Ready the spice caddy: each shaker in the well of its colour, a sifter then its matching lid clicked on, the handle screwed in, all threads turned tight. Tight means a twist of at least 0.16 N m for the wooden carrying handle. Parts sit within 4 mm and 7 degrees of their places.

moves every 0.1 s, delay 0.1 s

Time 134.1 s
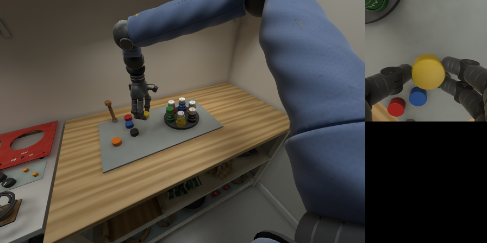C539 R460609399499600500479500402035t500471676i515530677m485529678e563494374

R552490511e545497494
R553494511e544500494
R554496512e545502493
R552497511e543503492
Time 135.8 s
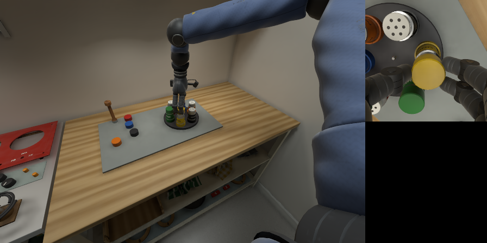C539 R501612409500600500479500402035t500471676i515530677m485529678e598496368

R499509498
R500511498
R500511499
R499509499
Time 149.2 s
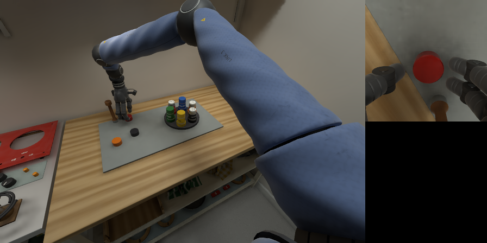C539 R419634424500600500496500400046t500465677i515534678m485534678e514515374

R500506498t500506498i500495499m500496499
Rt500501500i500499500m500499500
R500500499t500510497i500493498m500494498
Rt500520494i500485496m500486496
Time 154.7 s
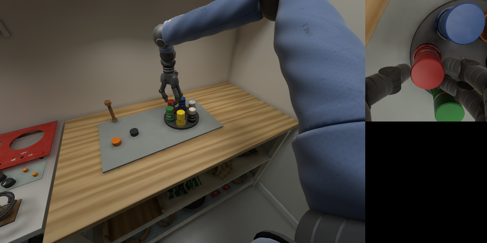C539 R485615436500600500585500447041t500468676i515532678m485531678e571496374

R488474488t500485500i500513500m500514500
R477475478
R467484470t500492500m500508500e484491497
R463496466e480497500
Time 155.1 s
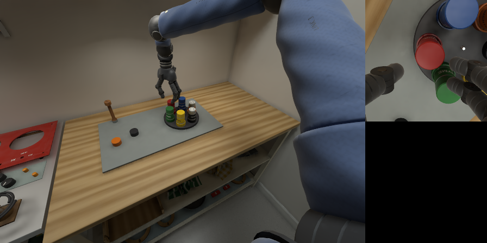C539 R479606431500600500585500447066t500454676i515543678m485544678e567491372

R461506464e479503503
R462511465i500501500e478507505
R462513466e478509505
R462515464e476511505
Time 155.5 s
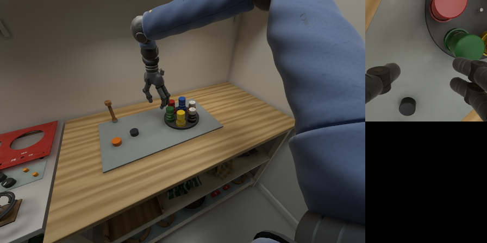C539 R464610417501600500585500447069t500453676i515545678m485545678e558492373

R463516464e475512505
R464516465e474512505
R463517466e473513505
R465518468500500501500e472514505
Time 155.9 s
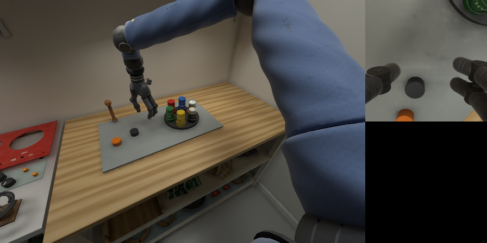C539 R447617401501600500585500447069t500453676i515545678m485545678e547496374

R471520472
R478520479
R487518487
R494514494
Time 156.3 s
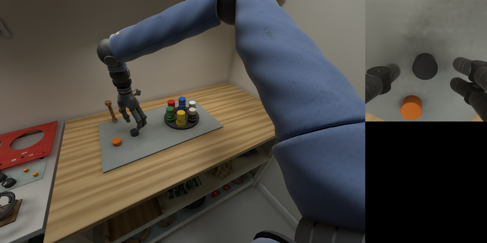C539 R438626392500600500585500447069t500453676i515545678m485545678e538501376

R498508497
hold
hold
hold
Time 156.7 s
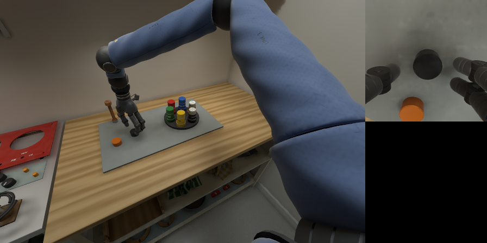C539 R437629392500600500585500447069t500453676i515545678m485545678e538503376

R500504499t500508500i500492500m500492500
R500510499t500512500i500488500m500488500
R500515499t500512500i500488500m500488500
R499514499t500512500i500488500m500488500
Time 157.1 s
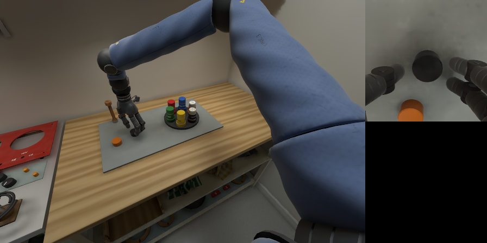C539 R437633392500600500585500447050t500463676i515536678m485536678e537505377

R499511499t500504500i500498500m500497500
R499506499t500507498i500495499m500495499
Rt500514495i500489497m500489497
Rt500523492i500481495m500482495
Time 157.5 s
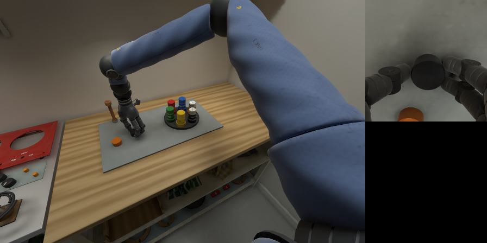C539 R437636392500600500585500447038t500470676i515531678m485531677e537508378

Rt500523492i500481495m500481495
Rt500523492i500481494
Rm500481495
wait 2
R503490500
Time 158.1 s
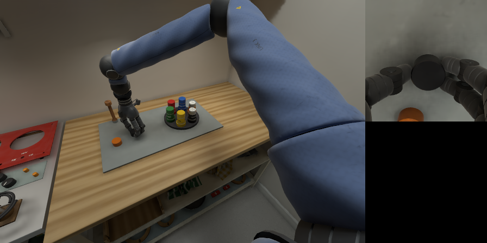C539 R437636392500600500585500447036t500471675i515529677m485529678e537508378

R508480501
R518468505e520480494
R528463508
R534459510
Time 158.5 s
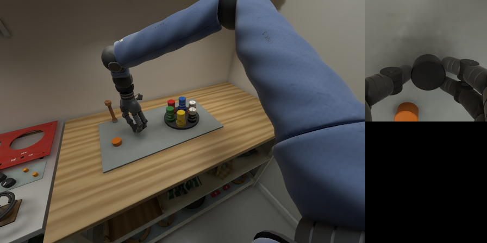C539 R444625394500600501585501447035t500471675i515529677m485529678e546500376

R536460511
R539464512
R542469513e538483491
R547477514e540487492
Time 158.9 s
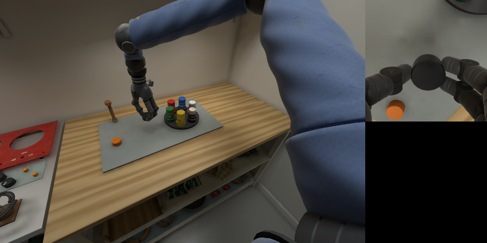C539 R460610400499600501585501447035t500471675i515529677m485529678e562491372

R550486514e541493493
R552493516
R551498515
R552498516
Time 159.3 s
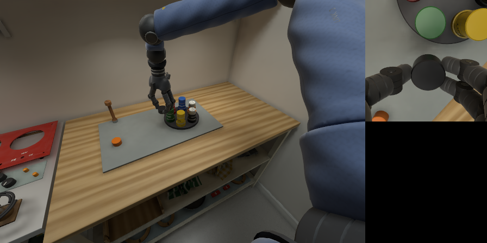C539 R484607407499600500585501447035t500471675i515529677m485529678e581490369

R553499516e540503492
R553499515e538502491
R550499514e536504491
R545500513e531506492
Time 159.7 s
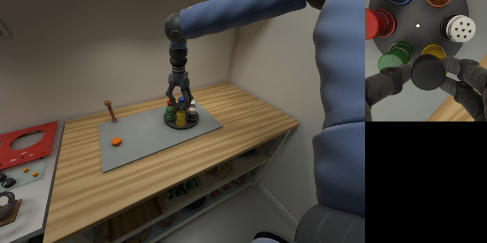C539 R506607414499600500585501447035t500471675i515529677m485529678e598490365

R538502511e525507494
R527504507
R515506504
R506505501
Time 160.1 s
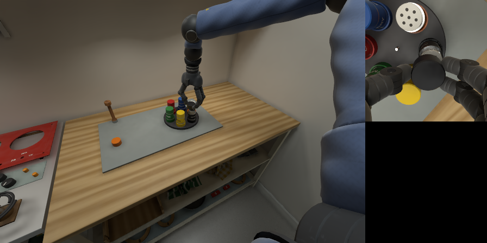C539 R516609417499600500585500447035t500471675i515529677m485529678e606493363

hold
hold
hold
R500501498
R500504498
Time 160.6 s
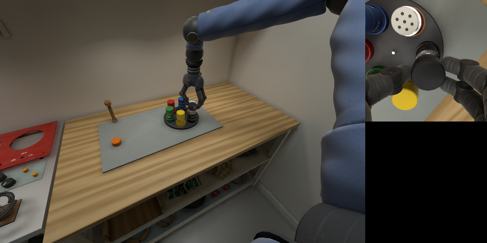C539 R516610417500600500585500447035t500471675i515529677m485529678e607493363

R500506499
R499507499
R499509498
R499512498
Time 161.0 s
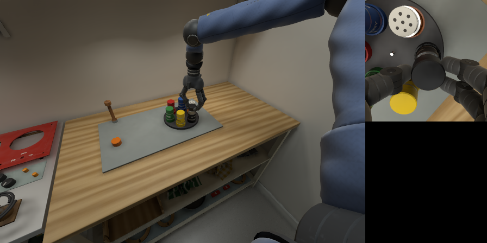C539 R516614417500600500585500447035t500471675i515529677m485529678e606495364

R500511498
R500509499
R499506499
R499508499
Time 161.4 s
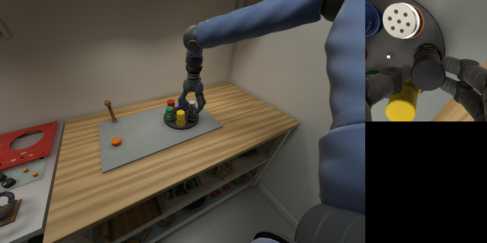C539 R516617417500600500585500447035t500471675i515529677m485529678e606497366

hold
hold
R500503499
R500499498
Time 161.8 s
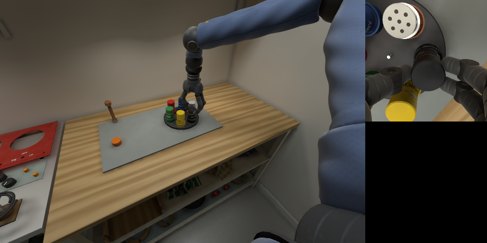C539 R516617418500600500585500447035t500471675i515529677m485529677e606497366

R500499498
hold
hold
R499498499t500512497i500491498m500491498
Rt500501500i500499500m500499500e498498500
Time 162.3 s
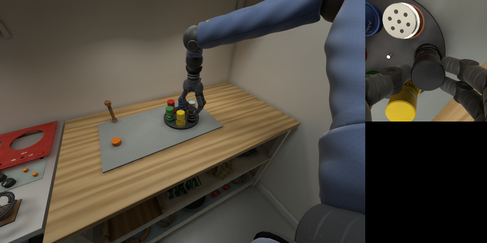C539 R516617417500600500585500447035t500471675i515529677m485529677e606497366

R499497499t500499500i500501500m500501500
R499494498t500498500i500503500m500503500
R499487498t500497500i500504500m500504500
R496478497t500492500i500508500m500508500
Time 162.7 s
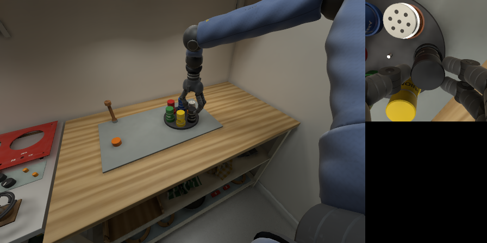C539 R516616417500600500585500447041t500468676i515532678m485532678e606495364

R483474492t500485500i500513500m500514500
R468476485500499499500m500511500
R456484480500498499500e469490506
R451493479m500503500e466494508
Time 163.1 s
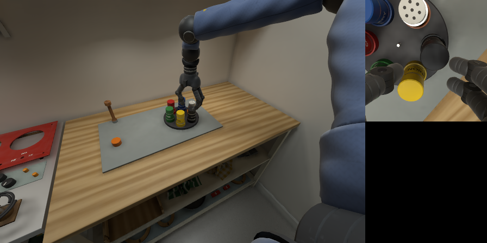C539 R508607413500600500585500447066t500454676i515543678m485544678e599490365

R449500477500499500500e464498510
R449502477e463500511
R451505477500498501500e463502511
R451508477
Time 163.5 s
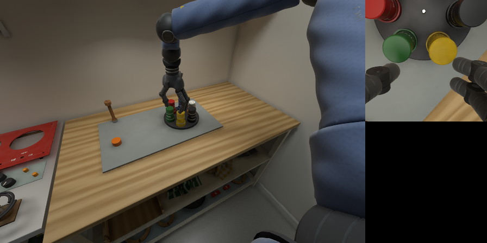C539 R485607403501600501586500449069t500453676i515545678m485545678e583489368

R451510477
R451512477500499500500
R451512477500498500500e457508508
R450513477e457508507
